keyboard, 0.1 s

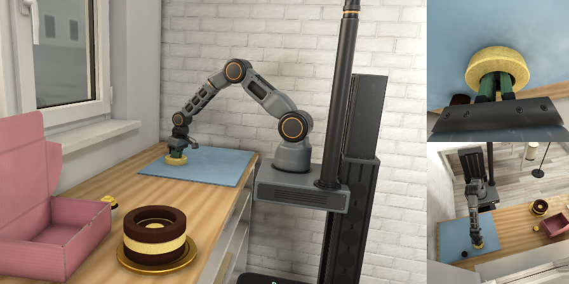R -150 441 1511, -13 99 7, -46 0 -89, 12. Base. Camera 475, 1 23 97, 100 -5 0

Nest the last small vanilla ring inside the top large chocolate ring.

> z7
